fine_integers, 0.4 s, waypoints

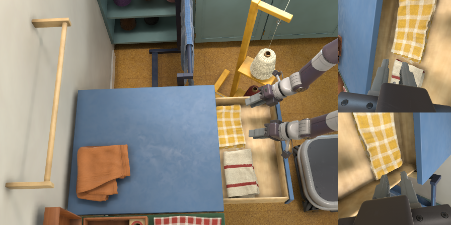R 588 -160 822, 72 1 -70, 70 0 72, 24. L 595 -19 824, 74 -20 -65, -66 1 -75, 24. Base. Camera 897 489 2246, 2 -40 -91, -100 5 -5
58839,-15959,82240,17540,17554,7510,2372,59466,-1875,82442,-16792,18538,-9729,2374,0,0,0

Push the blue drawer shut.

58491,-15891,83136,17335,17358,7714,2372,59229,-1552,83318,-16605,18392,-9877,2374,10,1,0
